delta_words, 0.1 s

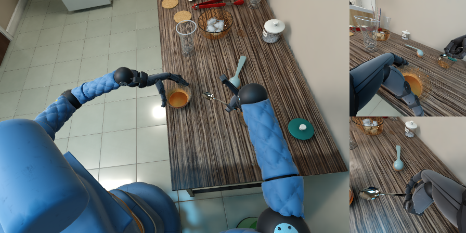R 125 652 351, -43 90 4, 72 32 62, 0, tips 17 36 107, 24 51 108, 6 44 65, -13 42 58. L -82 692 453, 59 64 -49, -64 1 -77, 96, tips 18 29 112, 29 -106 124, 6 -105 125, -17 -101 121. Camera 741, -11 89 44, 99 13 0

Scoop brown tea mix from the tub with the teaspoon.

R left 40 down 7 away 10 cw 3t501503499i500497498m500500500r500500500 L down 3 tipaway 0t499497502i500504501m500500500r500499500
